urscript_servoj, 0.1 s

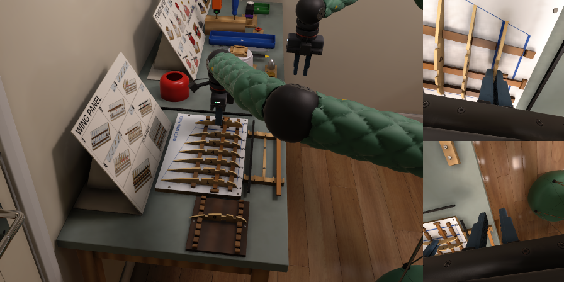R joints 117 56 -110 120 -77 85 -41, 658 -260 168, 0 1 -100, -98 -21 0, 21. L joints 103 12 -114 78 107 -73 72, 878 -74 37, 0 0 -100, 20 -98 0, 3. Torso joints 503. Camera 535 1076 878, 24 -75 -61, -95 -32 2
servoj([2.0338, 0.9851, -1.9117, 2.0938, -1.3356, 1.4818, -0.7213]) # right
rq_move(207) # right
servoj([1.8043, 0.2174, -1.9851, 1.3541, 1.8745, -1.2714, 1.2509]) # left
rq_move(248) # left
set_torso([0.503])

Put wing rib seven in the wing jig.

servoj([1.8049, 0.2209, -1.9849, 1.3576, 1.8734, -1.2714, 1.2513]) # left
rq_move(255) # left
